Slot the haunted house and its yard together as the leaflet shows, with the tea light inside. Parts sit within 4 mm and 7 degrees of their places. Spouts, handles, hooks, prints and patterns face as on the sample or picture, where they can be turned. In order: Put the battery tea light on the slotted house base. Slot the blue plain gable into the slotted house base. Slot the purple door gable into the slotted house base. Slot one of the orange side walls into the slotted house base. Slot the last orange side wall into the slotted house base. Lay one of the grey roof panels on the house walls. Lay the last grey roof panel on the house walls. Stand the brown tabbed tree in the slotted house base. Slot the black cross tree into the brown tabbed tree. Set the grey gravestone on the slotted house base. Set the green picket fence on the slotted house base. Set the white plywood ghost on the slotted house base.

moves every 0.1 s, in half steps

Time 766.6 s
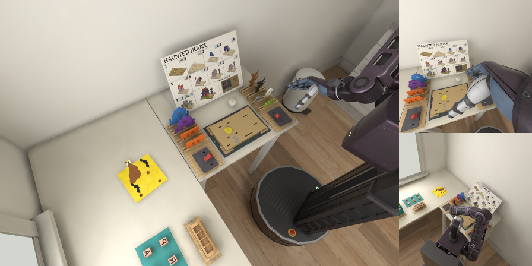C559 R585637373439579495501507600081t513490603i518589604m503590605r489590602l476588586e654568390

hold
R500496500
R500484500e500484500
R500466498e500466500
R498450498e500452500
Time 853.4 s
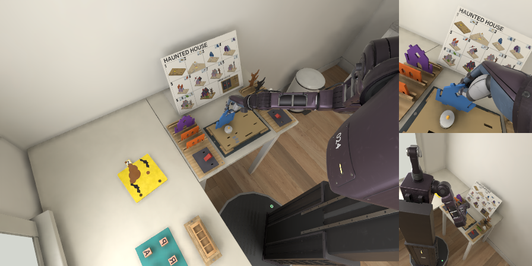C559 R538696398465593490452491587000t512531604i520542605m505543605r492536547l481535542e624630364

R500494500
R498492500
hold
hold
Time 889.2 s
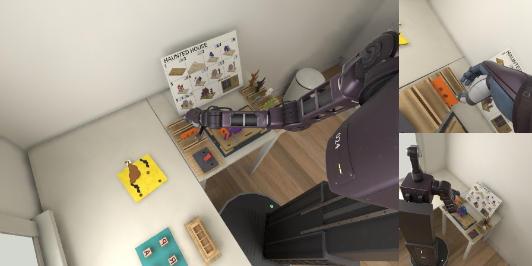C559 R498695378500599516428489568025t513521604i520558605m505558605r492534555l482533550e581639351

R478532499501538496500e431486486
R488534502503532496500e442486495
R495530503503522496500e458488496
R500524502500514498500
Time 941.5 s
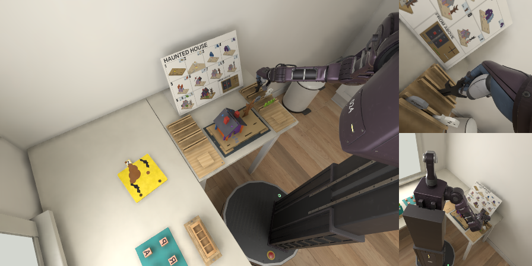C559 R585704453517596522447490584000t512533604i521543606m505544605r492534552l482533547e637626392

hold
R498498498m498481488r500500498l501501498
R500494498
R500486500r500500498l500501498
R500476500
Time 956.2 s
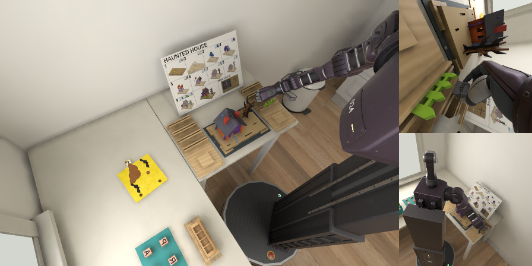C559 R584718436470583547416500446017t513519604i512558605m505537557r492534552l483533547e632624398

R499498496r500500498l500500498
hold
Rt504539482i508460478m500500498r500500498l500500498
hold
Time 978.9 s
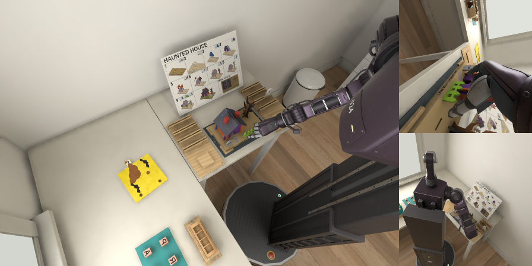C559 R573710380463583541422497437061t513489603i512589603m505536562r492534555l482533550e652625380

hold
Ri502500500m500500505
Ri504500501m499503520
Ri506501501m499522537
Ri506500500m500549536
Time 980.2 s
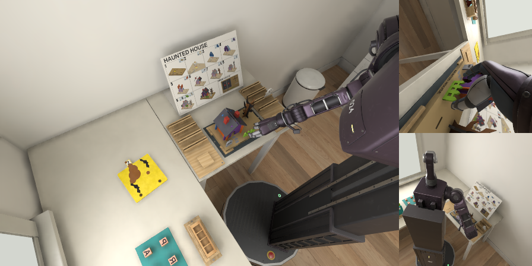C559 R573710381464584541421496439060t513504605i520576606m505577605r492534555l482533550e652625380

R509484524490526502500t500511500i500493499m500488500
R513480532487532504500t500513500i500489500m500488500
R516476543485534504500t500505500i500488500m500489500
R519474547485536506500t500503500i500489500m500495500
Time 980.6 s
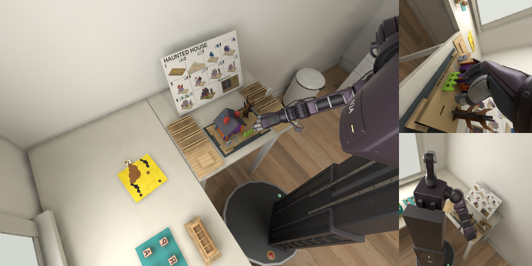C559 R576706387470587540411489456035t513517605i520566605m505563605r492534555l482533550e656623377

R520476552485536506500t500503500i500495500m500496500
R522478554485536506500t500504499m500498499
R522480556485534506500t501517495i499493498m500491497r500500498l501500498
R524482556483534506500t500506498i500496499m500497499r500500499l501500500
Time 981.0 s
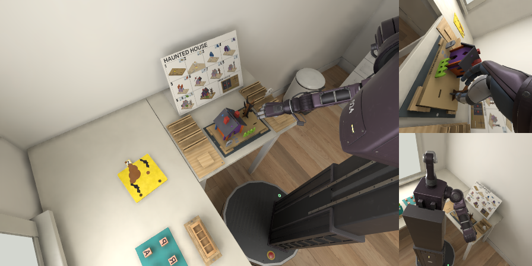C559 R580702396475590537404483477027t513520604i520560605m505559605r492534555l482533550e660620376

R524484554483536506500t499497501i501500500m500502501r500500501
R524484556483536506500i501503501r500500501l500500501
R524486556483536507500
R524486556483534507500
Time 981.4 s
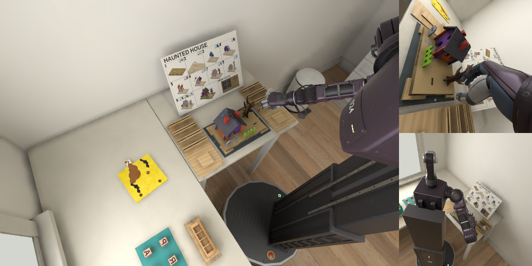C559 R586699409480593531403477506026t512520605i520559605m505559605r492534555l482533550e662618376

R524488556481534507500
R524490556481534507500
R526492558481534507500
R526492558481534507500
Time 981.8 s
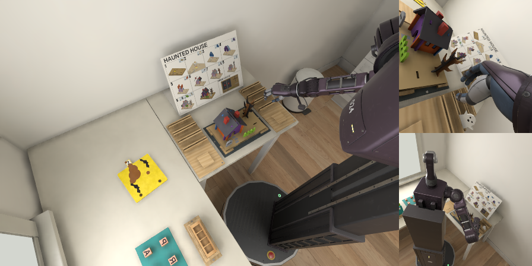C559 R591697420481596523408475531027t512520605i520559605m505559605r492534555l482533550e663616378

R526492558479534507500
R526492558479534507500
R526496558477534507500
R526498558477534507500
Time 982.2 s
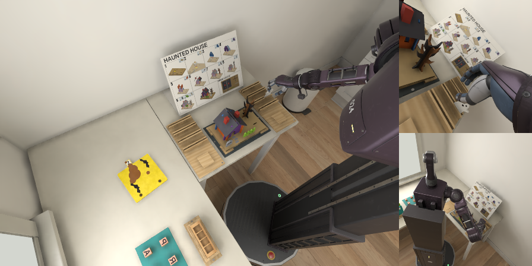C559 R597696431480597512419477554027t512520605i520559605m505559605r492534555l482533550e663613384

R524500558477532507500
R524504558477532507500
R520510556477532507500
R516520553477532507500
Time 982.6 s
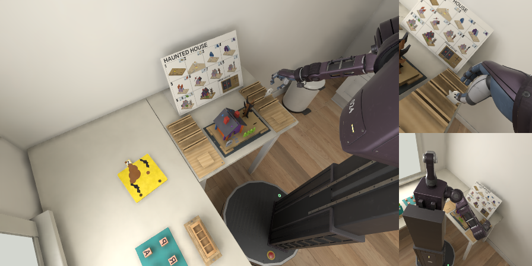C559 R602697442477597501434484574027t512520605i520559605m505559605r492534555l482533550e660610393

R510528544479528505500
R502532529485520504500
R496530512492512501500
R494522501
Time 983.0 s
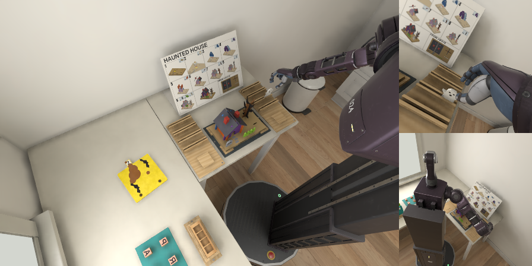C559 R603702448473596494446490584027t512520605i520559605m505559605r492534555l482533550e653611399

R494514497498502500500
R496506497
hold
hold
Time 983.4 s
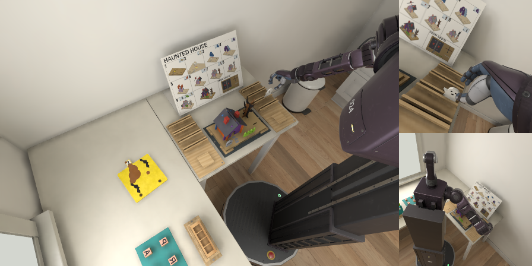C559 R602704448473596493447491584027t512520605i520559605m505559605r492534555l482533550e651612399

R496500497t500503500i500499500m500499500
R495510495t500507500i500495500m500495500
R491520493502500498500
R489528490t500505500i500495500m500495500
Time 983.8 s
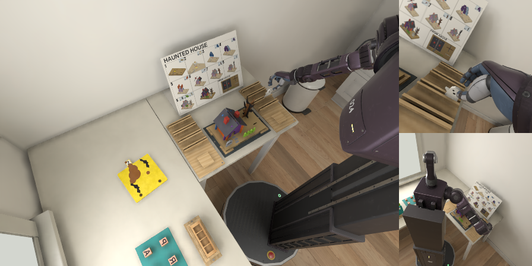C559 R602706448473596494447491584018t512525605i520555605m505555605r492534555l482533550e649614399

R487530490500502498500t500505500i500495500m500495500
R491526493t500505500i500495500m500495500
R492518497t500505500i500495500m500495500
R496510497t500505500i500495500m500495500
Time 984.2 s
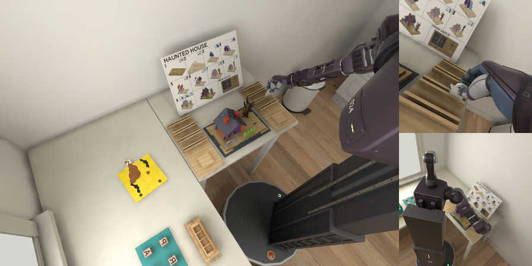C559 R600712447474596494448491585005t512531605i520549605m505549605r492534555l482533550e645618398

Rt500505500i500495500m500495500
Ri500494500m500495500
Rt501509497i499496498m500497498
R498500498t503524489i497490495m499490494r500500498l500500498
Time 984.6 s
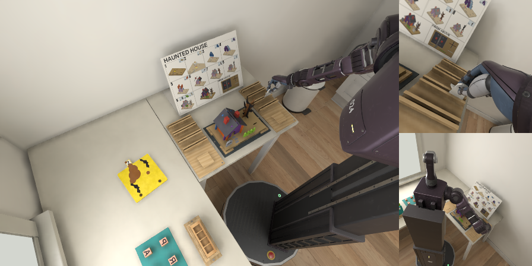C559 R600712447474596494448491585001t512532605i521546606m506546605r492534555l482533550e645618398

Rt506536478i495484491m498484490
Rt506537475i495481490m498482489r500500497
Rt506537476i495480490m498481488l501500498
Rr500500498
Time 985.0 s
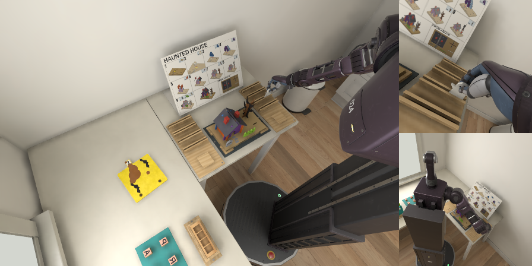C559 R600712447474596494448491585000t512535604i520546605m505546605r492534552l482533548e645618398

Ri495479489r500500498l501500498
Rt506536476r500500498l500500498
hold
Rr500500498l500500498
hold
R500498498
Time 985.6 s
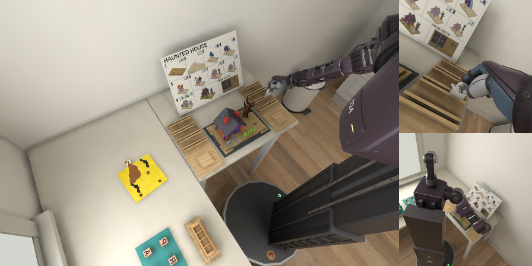C559 R600712447474596494448491585000t512535604i520546605m505546605r492534549l482533545e645618398

Rr500501498l500501499
hold
hold
R499490496
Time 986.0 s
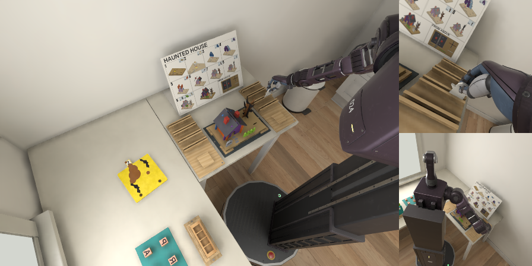C559 R600712447474596494448491585000t512535604i520546605m505546605r492535548l482534544e645618398

R499480496
R496462489t506536477r499501499l500501499
R489452478504500499500
R474452447506500499500
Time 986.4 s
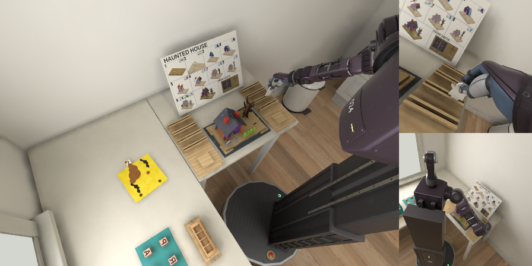C559 R599705444475597495448490585000t512535604i520546605m505546605r491535547l482535543e651616395

R460460419510502498500
R451468397514504498500
R446474389515504496500
R442482386
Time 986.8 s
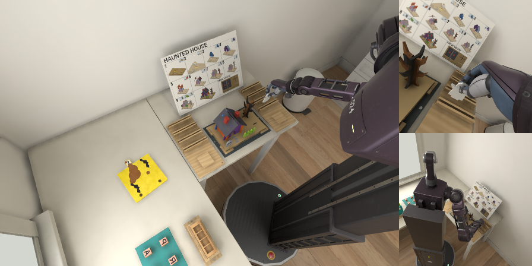C559 R590699425477597504449485585000t512535604i520546605m505546605r491535547l482535543e656627368

R442488390
R443500394495498503500
R448512403489496504500
R459528423487496504500
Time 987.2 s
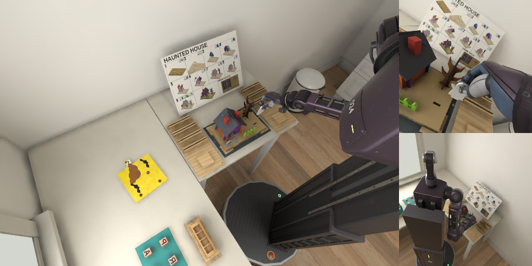C559 R580700405475597500448487585000t512535604i520546605m505546605r491535547l482535543e651632348

R472540447487496504500
R484538473
R494528489496498501500
R498516498
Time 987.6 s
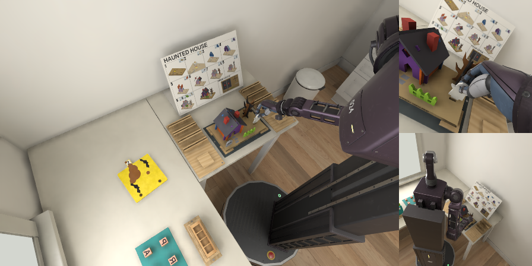C559 R578706400474596495447490584000t512535604i520546605m505546605r491535547l482535543e648634347

hold
hold
hold
R498502498500504502500
R499506496499508504500
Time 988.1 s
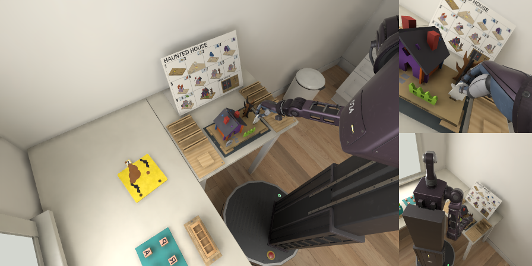C559 R578707400474596495447490584000t512535604i520546605m505546605r491535547l482535543e647634347

R499508496
R498506498
R498508498
R498508500
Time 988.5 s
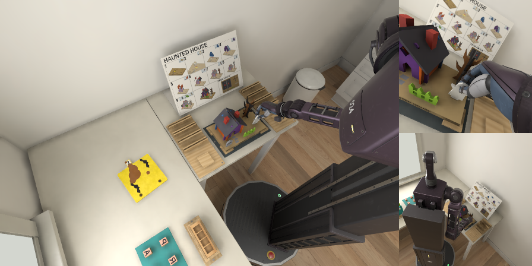C559 R578708400472596496450489586000t512535604i520546605m505546605r491535547l482535543e646634346

hold
hold
R498500498
hold
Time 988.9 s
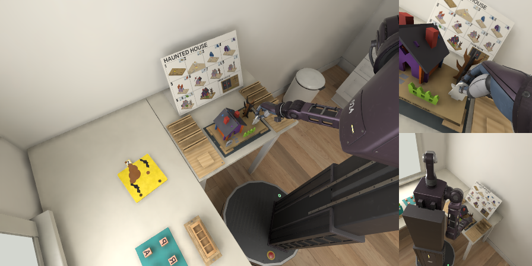C559 R578709400472596496450489586000t512535604i520546605m505546605r491535547l482535543e646635346

hold
R498504498
R498510498502502500500
R498514498
R498516498
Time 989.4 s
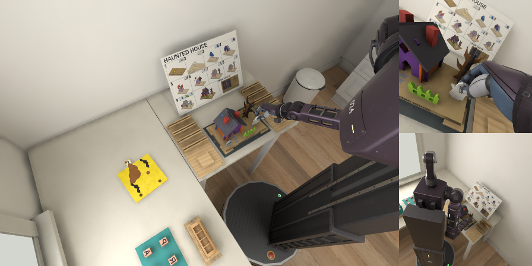C559 R578710400472596497451489587000t512535604i520546605m505546605r491535547l482535543e644635345

R500516500
R500514500
hold
hold
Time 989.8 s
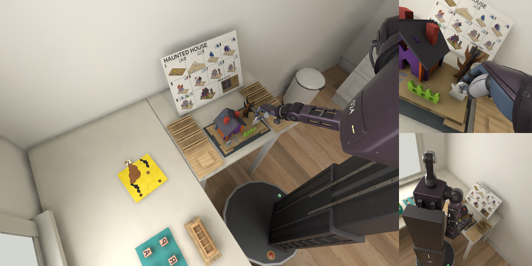C559 R578711400471596497451488586000t512535604i520546605m505546605r491535547l482535543e644635345

R498504498t505528485i496484492m499485491r500501500
R498500498500500500500t501510496i499494498m500494497r500501500
R498498498t500499500i500501500m500501500r500499500
R498496500t500497500i499504500m500503500r500499500
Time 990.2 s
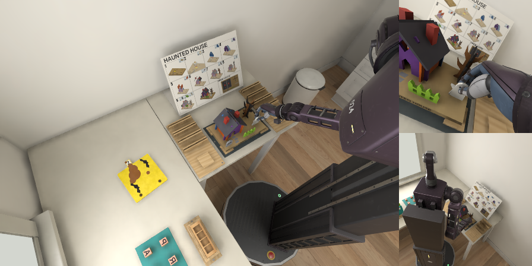C559 R578711400471596497451488587002t512533605i521547606m505548605r491535547l482535543e644635345

R500492498t500496500i500505500m500505500
R502484500t500486499i499514499m500514499r500499503l500499503
R506472499t500487500i499510500m500510500
R512456502t500491500r500499506l501498505
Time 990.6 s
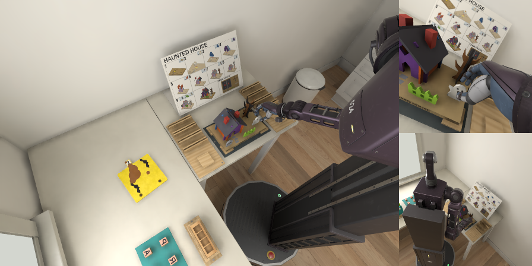C559 R579707400471596497451488586026t512521604i520559605m505559605r491534550l481534545e646634345

R518440501i500501500l500500503e543476496
R522426501r500500502l500500502e549470499
R522420501r500500502l500500501e551466500
R522420501l500500501e547466499
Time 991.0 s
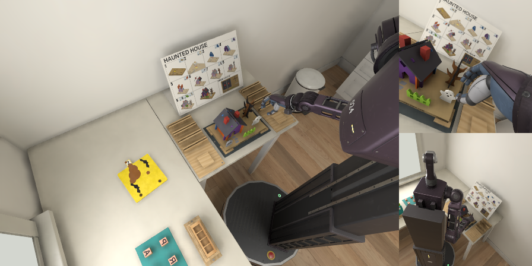C559 R583693400471596497451488587028t512519604i520559605m505559605r491534554l482533548e655629344

R518432501r500500502e538470500
R514444500l501500501e532474501
R508462499r500500501e522482503
R504476499e514490502
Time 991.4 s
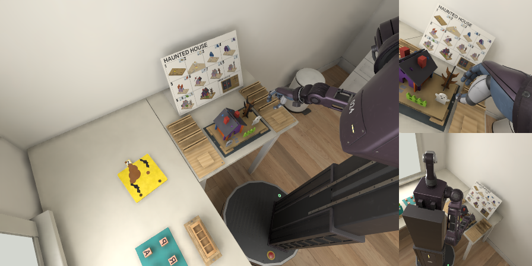C559 R586683401471596497451488586028t512519604i520559605m505559605r491534555l482533549e661624344

R500488500l500499501e506496501
Re502498502
hold
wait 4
R496502499
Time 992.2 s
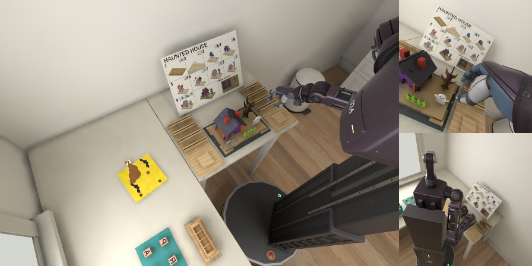C559 R586682401471596497451488586028t512519604i520559605m505559605r492534555l482532550e662623344

hold
hold
hold
hold
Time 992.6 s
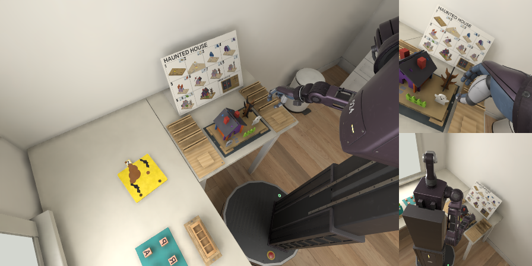C559 R586682401471596497451488586028t512519604i520559605m505559605r492534555l482532550e662623344

hold
hold
hold
hold
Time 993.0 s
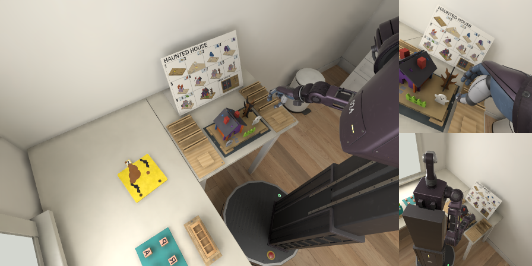C559 R586682401471596497451488586028t512519604i520559605m505559605r492534555l482532550e662623344

done
